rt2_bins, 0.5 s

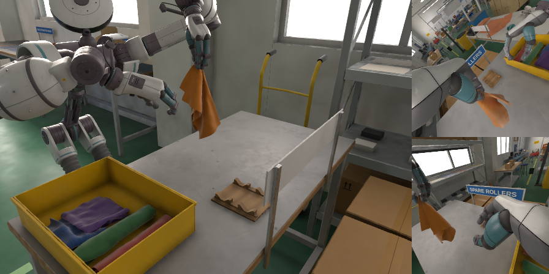R 722 -116 1160, -18 64 -74, 95 31 3, 34, tips 22 31 153, 30 85 155, 6 86 154. L 684 104 1253, 1 2 -100, -92 38 0, 0, tips 18 -49 154, 26 -66 155, 8 -65 157. Base. Camera 1384 -729 1465, -56 71 -42, 78 62 1

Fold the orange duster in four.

0 112 124 108 153 143 92 182 128 128 128 128 128 128 128 128 128 130 134 127 126 130 166 255 128 128 128 128 128 128 128 128 128 128 128 128
